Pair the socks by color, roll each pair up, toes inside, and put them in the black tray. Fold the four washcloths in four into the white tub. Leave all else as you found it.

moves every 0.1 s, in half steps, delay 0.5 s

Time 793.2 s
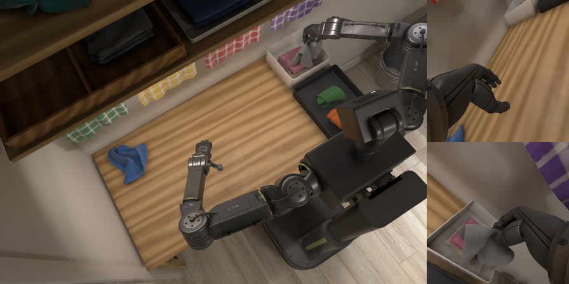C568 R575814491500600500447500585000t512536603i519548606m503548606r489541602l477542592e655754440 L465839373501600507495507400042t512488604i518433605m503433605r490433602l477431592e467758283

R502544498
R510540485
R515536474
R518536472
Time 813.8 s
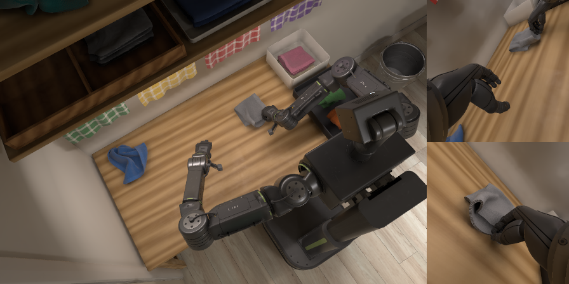C568 R530868425495600507442491581000t512535605i518545605m503546605r489541602l477543592e603788434 L465839373501600507495507400042t512488604i518433605m503433605r490433602l477431592e467759283

R506500497t505533484i498484493m501492495
R509494495t507536479i498481490m501491494
R511486491m501490495
R511480491t507531481
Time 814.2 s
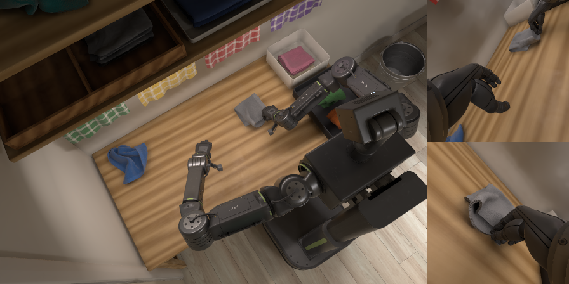C568 R530868425495600507442491581000t512536606i518543606m503543606r489538602l477539592e603788434 L465839372501600507495507400042t512488604i518433605m503433605r490433602l477431592e467759283

R511476489
R511478489m503491495e503484506
R511482491
R509486495i498482491m503492495
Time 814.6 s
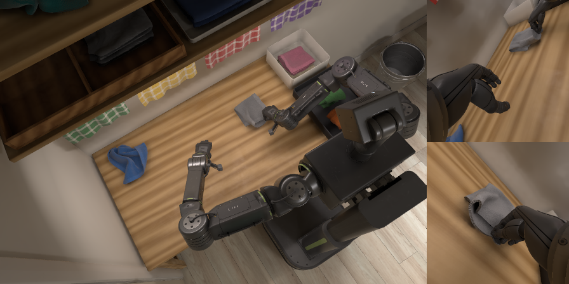C568 R530868424495600507442491581000t510543603i517541605m502542605r489538602l477539592e604788434 L465839373501600507495507400042t512488604i518433605m503433605r490433602l477431592e467759283

Rt502492502i500501500m502501500r500504500l500504500
Rt501490502
Ri499499500
Rt502508496i498491497m500496498
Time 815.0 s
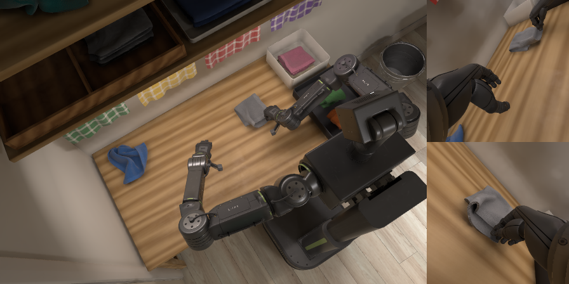C568 R532864423495600507442491581000t510546602i518541605m502541605r489538602l477539592e605786435 L465839373501600507495507400042t512488604i518433605m503433605r490433602l477431592e467759283

Rt501506496i499492497m500497498
Rt500498500i500498499m499500500
Rt500494501i501501500m500501500
Rt499495501m500501501
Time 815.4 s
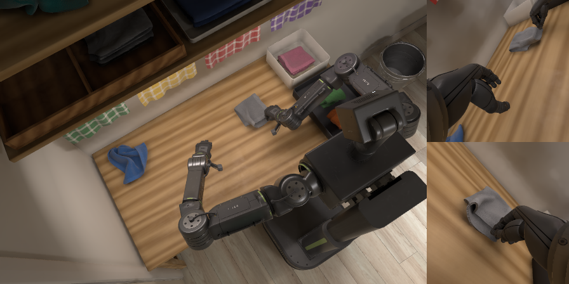C568 R533863422495600507442491581000t512544602i518543605m504541605r489542602l477543592e605785436 L465839373501600507495507400042t512488604i518433605m503433605r490433602l477431592e467758283

hold
Rt499497500i501501501
hold
Rt498497500
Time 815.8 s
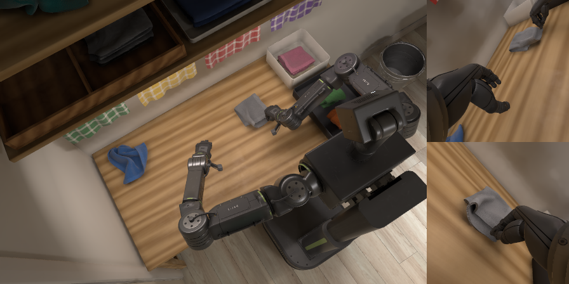C568 R533863422495600507442491581000t511543602i519541605m503540605r489542602l477543592e605785436 L465839373501600507495507400042t512488604i518433605m503433605r490433602l477431592e467758283

Rt498497500i501501500
R502496502t497492501i502505501m499506501r500504501l499505500
R500494504t497479502i502516503m498518503r500515501l498511501
R499490506t497469502i501526504m498525502r499524501l499520501
R497490510498502500500t499474501i500522501m500521500r501518500l500520500
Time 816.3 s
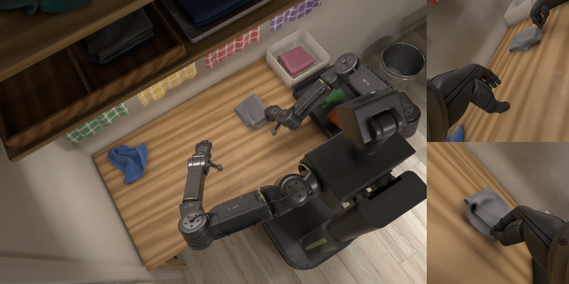C568 R532863422495600507442491581000t512542600i520541605m503540605r489542602l477543592e605785436 L465839373501600507495507400042t512488604i518433605m503433605r490433602l477431592e467758283

R497488512t501485500i498511499m502512498r501509499
R494490513498502498500t501495501i498506499r501505499l501507499
R494492515498502498500t501499501i498505498r500503499l501503499
R494494515t501500501
R494496515498502500500i499503498
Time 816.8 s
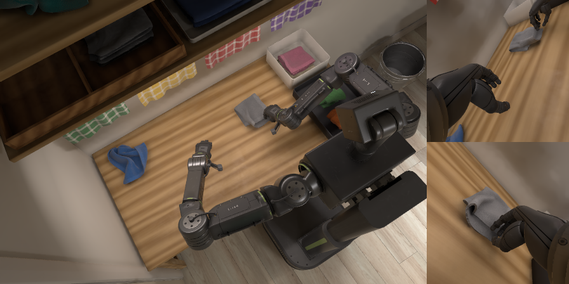C568 R532862423495600507442491581020t509524602i522557608m501556607r489556603l475555593e605784436 L465839373501600507495507400042t512488604i518433605m503433605r490433602l477431592e467758283

R496496516498502500500t501501500i499500498
R496498516496504500500
R496500516t502501501i499498499
R496502516498502498500
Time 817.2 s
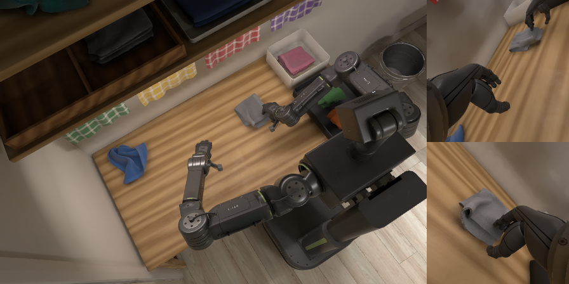C568 R531861425496600506443493582045t510509603i520568609m503568605r490567602l477569592e605783436 L465839373501600507495507400042t512488604i518433605m503433605r490433602l477431592e467758283

R494502515498502498500
R494502515e488496499
R496504514498502500500e492496499
R499504510
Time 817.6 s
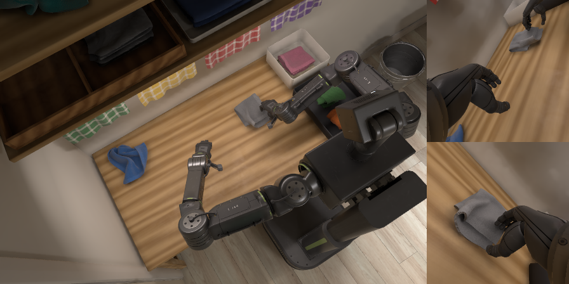C568 R530860428497600504444495583045t511510604i518568606m503568605r490568602l477570592e605782437 L465839373501600507495507400042t512488604i518433605m503433605r490433602l477431592e467758283

R499502508
hold
R502500502
R502506500
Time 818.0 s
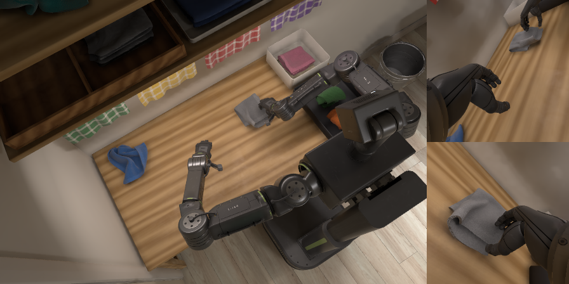C568 R528861431498600503445497584044t513511605i518568606m503568605r490568602l477570592e604782436 L465839373501600507495507400042t512488604i518433605m503433605r490433602l477431592e467758283

R502512500
R502516498
R504518499
R502520498
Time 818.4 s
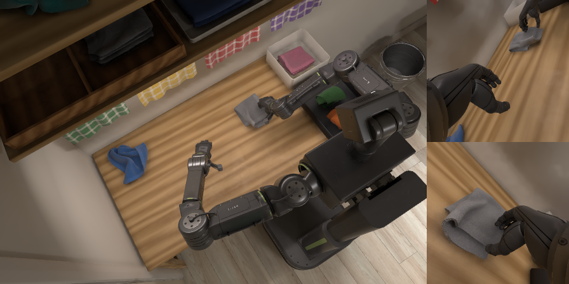C568 R527861433499600502446497584044t513511605i518568606m503568605r490568602l477570592e604782436 L465839373501600507495507400042t512488604i518433605m503433605r490433602l477431592e467758283

R502520500
R502514500
Rt500502500i500498500m500498500r500498500l500499500
R502504500t500508500i500496500r500494500l500494500
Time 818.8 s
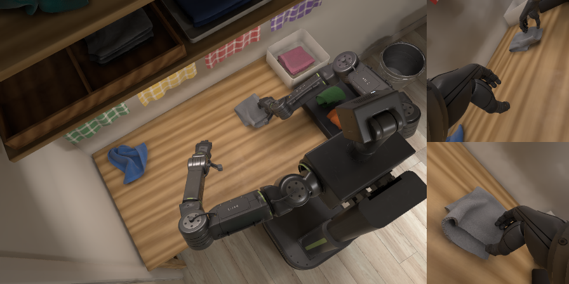C568 R527863433499600502446497584044t513511605i518568606m503568605r490568602l477570592e603783436 L465839373501600507495507400042t512488604i518433605m503433605r490433602l477431592e467758283

R502504502t501518497i500490499m501495500
R500504504t502529492i500484497m501491499r500495500l500495500
R500504504t503530489i500480495m501489498r500494500l500495500
R500502504t502519492m500490498r500493500l500493500
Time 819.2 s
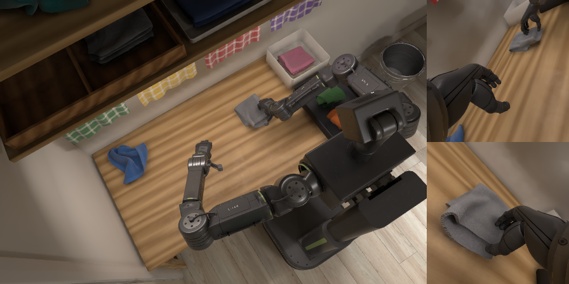C568 R527866433498600503446497584044t513511605i518567605m503567605r490568602l477570592e603785435 L465839373501600507495507400042t512488604i518433605m503433605r490433602l477431592e467758283

R501502504t500506498i499490498m500493499r500493500l500493500
R499500506t500503500i499491499m500495500r500495500l500494500
R499502506t500503500r500496500
R499502506t500506498i500490497m500495499r500496500l500497500
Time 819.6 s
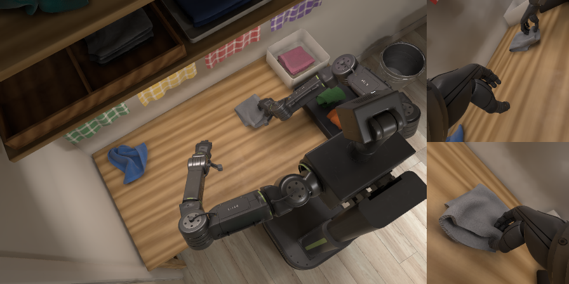C568 R527866433498600503446497584020t514528602i518560605m504562604r490562602l477564592e603785435 L465839373501600507495507400042t512488604i518433605m503433605r490433602l477431592e467758283

R499502508t501508497i500490497m500495499r500496500l500497500
R499502508t501515494i499487496m500494499
R499502508t502517492i499485495m500493498
R499502508t502520491i499483494m500493498r500498500l500499500
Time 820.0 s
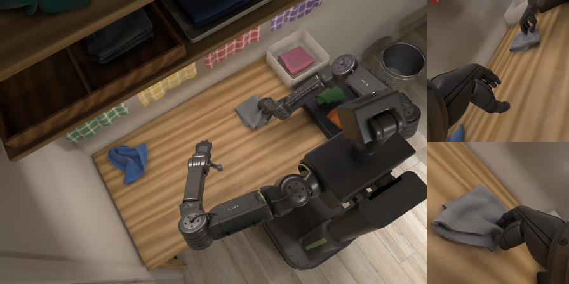C568 R526866434498600503445497584007t514536600i517555605m504556604r490554602l477555592e603785435 L465839372501600507495507400042t512488604i518433605m503433605r490433602l477431592e467758283

R499502508t502521489m500492497l500498500
R499502506i500482493r500498500
Rt503522489i500481493m501491497r500498500l500498500
hold
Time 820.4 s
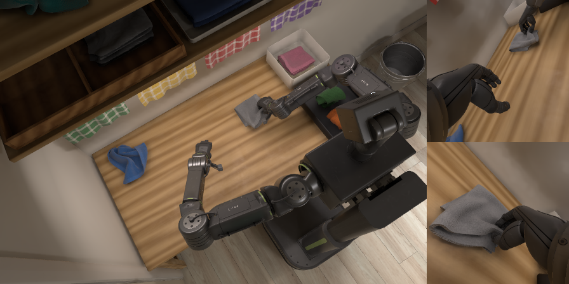C568 R526866435498600503445497584006t514535601i518553605m504553604r490550602l477552592e602785435 L465839373501600507495507400042t512488604i518433605m503433605r490433602l477431592e467758283

Rl500499500
Rt503523488i499480492m500491497r500498500l500498500
hold
hold
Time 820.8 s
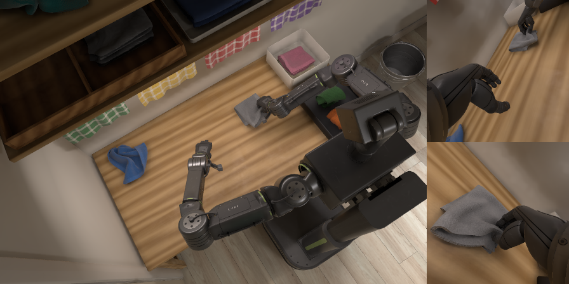C568 R525866436498600503445497584004t514536601i517553605m503552604r490548602l477550592e602785434 L465839372501600507495507400042t512488604i518433605m503433605r490433602l477431592e467758283

Ri503479492m501491496r500498499
hold
hold
R504498500r500499500e494494501
R504492500t504524487l500499500
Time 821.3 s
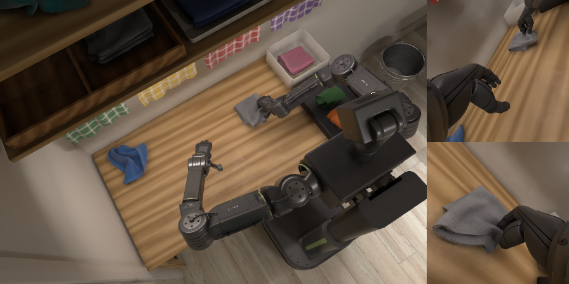C568 R525866436498600503445497584003t513536601i513553605m503551605r490546603l476547592e602785434 L465839372501600507495507400042t512488604i518433605m503433605r490433602l477431592e467758283

R506484499
R506476499
R506472499m500490496
R506474497
R506480497
R504484497i503478492r500499500
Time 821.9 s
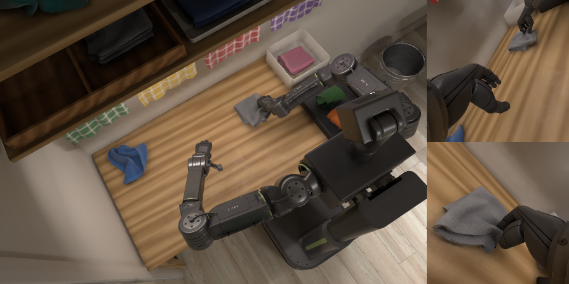C568 R525866436498600503445497584003t513536602i513553606m503551605r489545602l476547592e602784435 L465839373501600507495507400042t512488604i518433605m503433605r490433602l477431592e467758283

hold
R502494500t503524487
Rt502525486i498478491m501490496r500499500l500499500
hold
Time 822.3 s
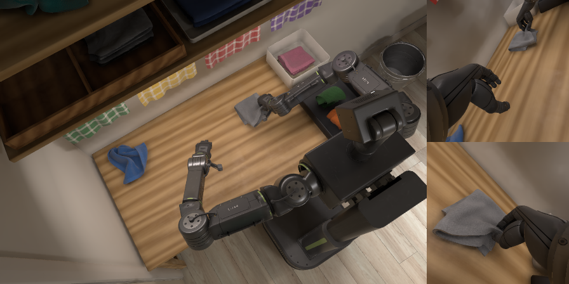C568 R526862436498600503445497584003t513536602i513553606m503550605r489545602l476546592e603782436 L465839373501600507495507400042t512488604i518433605m503433605r490433602l477431592e467758283

Rr500499500l501499500
Rt502526486r500499500l501499500
Rm502489495
R502496498r500499500l500499500
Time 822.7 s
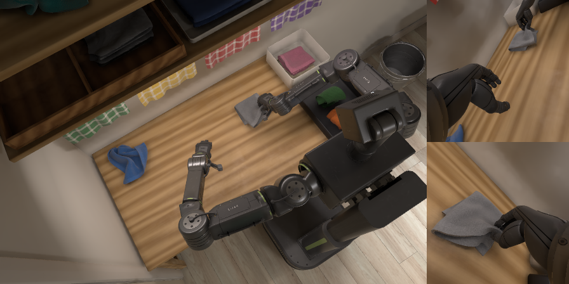C568 R526860436499600502445497584002t515536602i519552606m502549605r489544602l476546592e603781437 L465839373501600507495507400042t512488604i518433605m503433605r490433602l477431592e467758283

R502486498504500502500
R500474498509496507500
R498458498517494512500e507480509
R494446497520492515500r500499500
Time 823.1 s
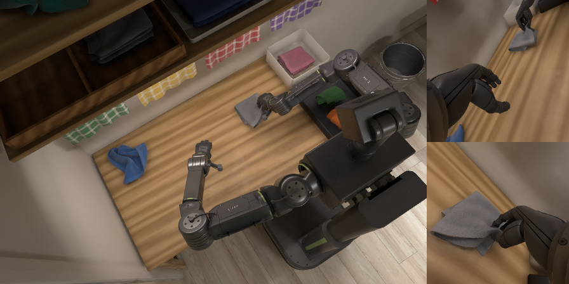C568 R526860436499600502446497584000t514536602i523549606m502550606r489543602l477545592e603781437 L465839373501600507495507400042t512488604i518433605m503433605r490433602l477431592e467758283

R492436497524490517500
R488432497524490517500
R488432497524490517500
R486432498524490517500l500499500e501476506
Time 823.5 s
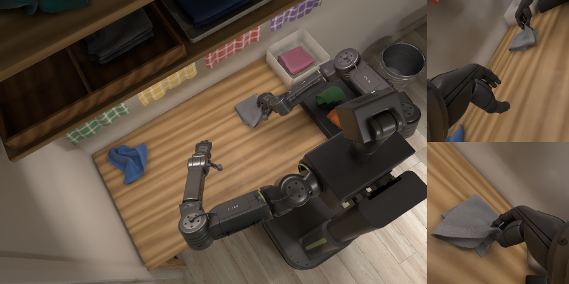C568 R526857436496600506445493583000t514537602i524549606m504550606r489542603l477544592e604780437 L465839373501600507495507400042t512488604i518433605m503433605r490433602l477431592e467758283

R484430498524488519500e501474506
R482428498522486519500i493480491e501472506
R478428497520486519500e503474506
R474426495520486519500t503524486e501472506
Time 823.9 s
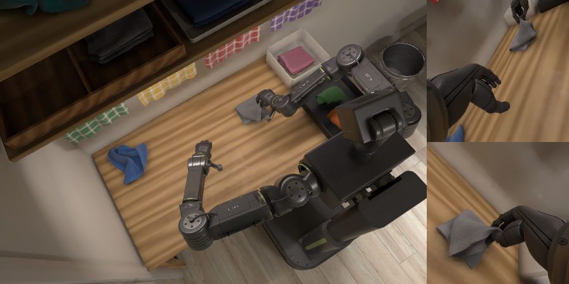C568 R523846436486597519442476578000t515537602i524549606m504550606r489542603l477544592e605776439 L465839373501600507495507400042t512488604i518433605m503433605r490433602l477431592e467759283

R472424495520484519500i498477490e498474504
R468422494520484519500e498472504
R467422494518484518500e494474501
R466422496518484518500e494472501
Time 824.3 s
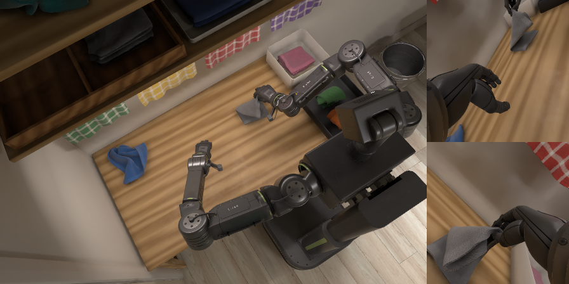C568 R520834436473591530440460569000t513539602i520551606m504550606r489542603l477543592e606772440 L465839373501600507495507400042t512488604i518433605m503433605r490433602l477431592e467758283

R466424496518486520500m501488494e494474501
R466424496518486520500
R467424494516486520500
R467424494514486518500
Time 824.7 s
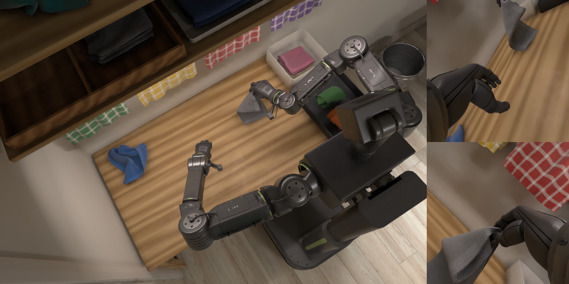C568 R514820435460584537439445558000t512539601i518552607m503550606r489542603l477543592e606767441 L465839373501600507495507400042t512488604i518433605m503433605r490433602l477431592e467759283

R466426496514486518500e494478499
R466428496512486518500e492472499
R468432496512488518500e488476499
R470438494510488515500e488484497
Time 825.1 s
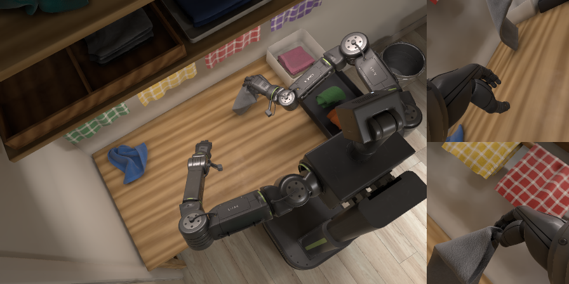C568 R508808435449576541441435548000t512539601i518552607m503550606r489542603l477543592e605762441 L465839373501600507495507400042t512488604i518433605m503433605r490433602l477431592e467759283

R476448495508490513500e490488497
R482462496507492511500
R492476497
R498488498
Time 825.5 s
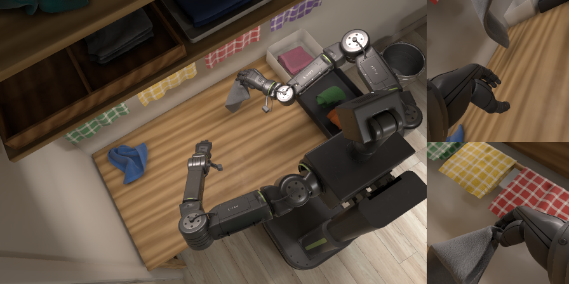C568 R500794434437565542446424536000t513540601i518552607m503550606r489542603l477543592e604758441 L465839373501600507495507400042t512488604i518433605m503433605r490433602l477431592e467758283

hold
hold
hold
hold
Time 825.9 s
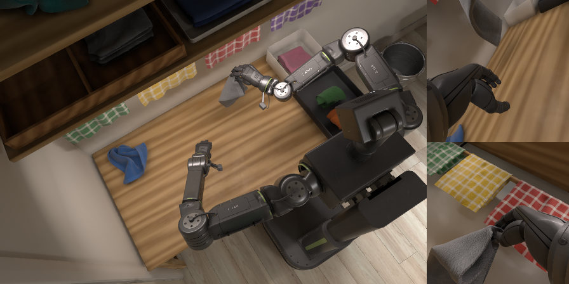C568 R495786433431559541449419530000t513540601i518552607m503550606r489542603l477543592e603755441 L465839373501600507495507400042t512488604i518433605m503433605r490433602l477431592e467758283

hold
hold
hold
hold
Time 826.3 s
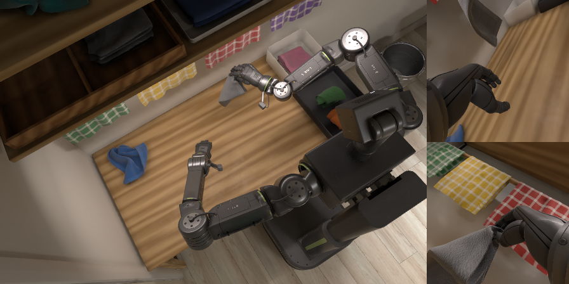C568 R495784433430558541450418529000t513540601i518552607m503550606r489542603l477543592e602755441 L465839373501600507495507400042t512488604i518433605m503433605r490433602l477431592e467758283

hold
hold
hold
hold
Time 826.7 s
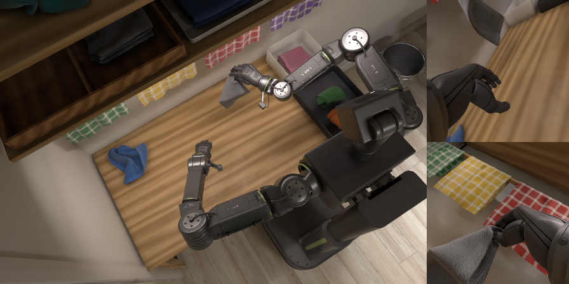C568 R495784433430558541450418529000t513540601i518552607m503550606r489542603l477543592e602755440 L465839373501600507495507400042t512488604i518433605m503433605r490433602l477431592e467758283

hold
hold
hold
hold
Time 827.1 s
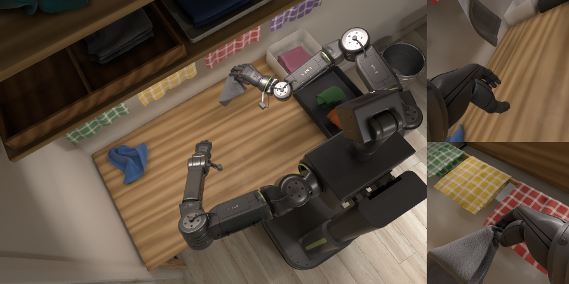C568 R495784433430558541450418529000t513540601i518552607m503550606r489542603l477543592e602755441 L465839373501600507495507400042t512488604i518433605m503433605r490433602l477431592e467758283

hold
hold
hold
hold
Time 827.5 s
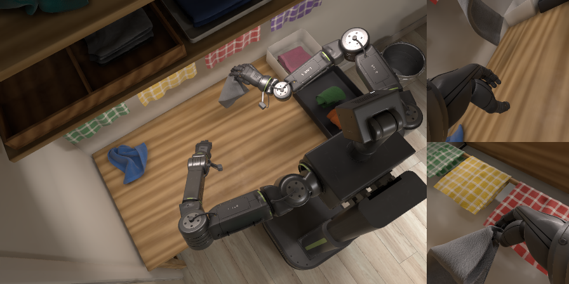C568 R495784433430558541450418529000t513540601i518552607m503550606r489542603l477543592e602755441 L465839373501600507495507400042t512488604i518433605m503433605r490433602l477431592e467758283

hold
hold
hold
hold
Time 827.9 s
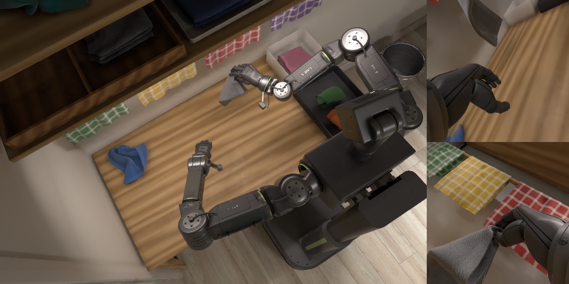C568 R495784433430558541450418529000t513540601i518552607m503550606r489542603l477543592e602755441 L465839373501600507495507400042t512488604i518433605m503433605r490433602l477431592e467758283

hold
hold
hold
hold
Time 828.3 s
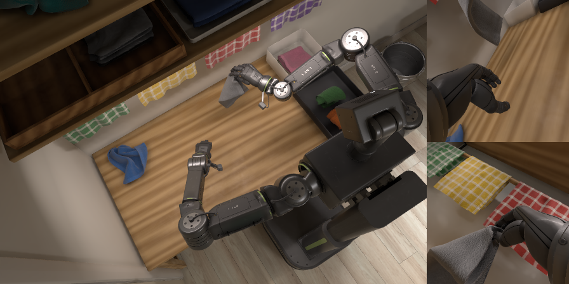C568 R495784433430558541450418529000t513540601i518552607m503550606r489542603l477543592e602755441 L465839373501600507495507400042t512488604i518433605m503433605r490433602l477431592e467758283

hold
hold
hold
hold
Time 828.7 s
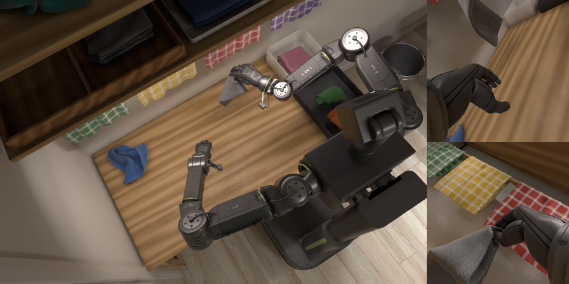C568 R495784433430558541450418529000t513540601i518552607m503550606r489542603l477543592e602755441 L465839373501600507495507400042t512488604i518433605m503433605r490433602l477431592e467758283

hold
hold
hold
hold
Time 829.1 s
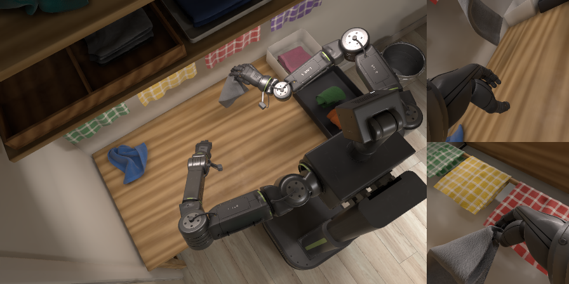C568 R495784433430558541450418529000t513540601i518552607m503550606r489542603l477543592e602755441 L465839373501600507495507400042t512488604i518433605m503433605r490433602l477431592e467758283

hold
hold
hold
hold
